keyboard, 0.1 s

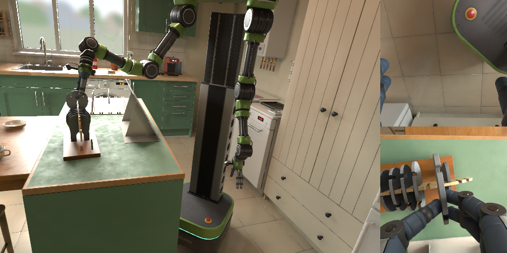R -525 307 1196, -24 97 2, -39 -12 91, 0, tips 0 -8 145, 12 8 147, -12 8 146. L 358 798 1286, 1 100 -9, -14 10 99, 126, tips 0 75 145, 12 -74 147, -12 -74 147. Base. Camera 1427, 3 34 94, 100 -9 0

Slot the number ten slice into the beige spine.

R> f9
